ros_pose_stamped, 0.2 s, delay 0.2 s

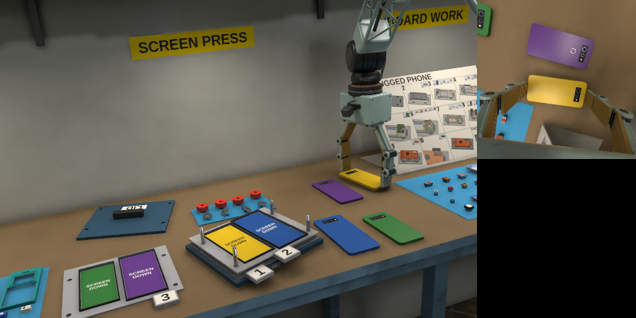R -240 -858 822, 0 0 -100, 15 -99 0, 148. Base. Camera 442 106 1277, -29 -91 -31, -94 33 -9
pose: {position: {x: -0.2395, y: -0.8584, z: 0.8225}, orientation: {x: -0.997, y: -0.075, z: 0.000, w: 0.001}}
gripper: {position: 0.1484}
base: {forward: 0.0000, left: 0.0000, turn_left: 0.000}

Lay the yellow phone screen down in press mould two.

pose: {position: {x: -0.1631, y: -0.8252, z: 0.8541}, orientation: {x: -0.996, y: -0.089, z: 0.000, w: 0.005}}
gripper: {position: 0.1385}
base: {forward: -0.0001, left: 0.0000, turn_left: 0.000}
